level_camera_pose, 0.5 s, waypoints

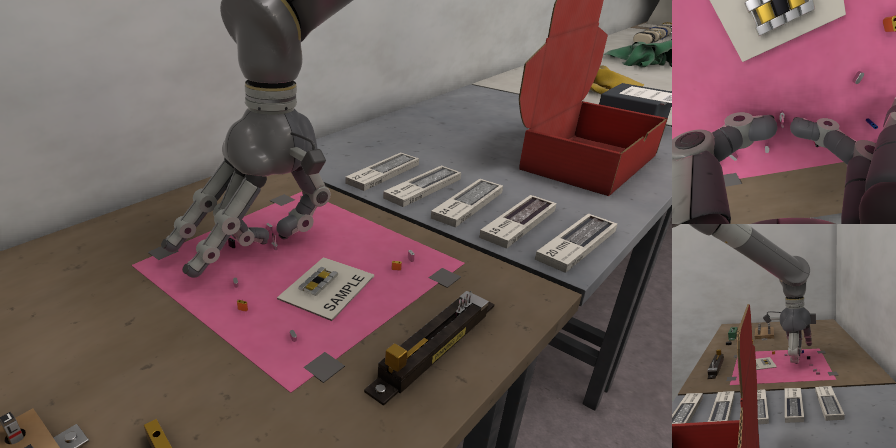R -84 361 602, -4 100 -3, -83 -5 -55, 13, tips 0 -19 158, 30 119 162, 0 17 160, -30 124 158. Base. Camera 379, 0 49 87, 100 0 0
R479590400496600497417495445013t500500500i500500500m500500500r500500500 B500500500

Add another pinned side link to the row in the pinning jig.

R479593400495600497417495445013i500506494r500501500
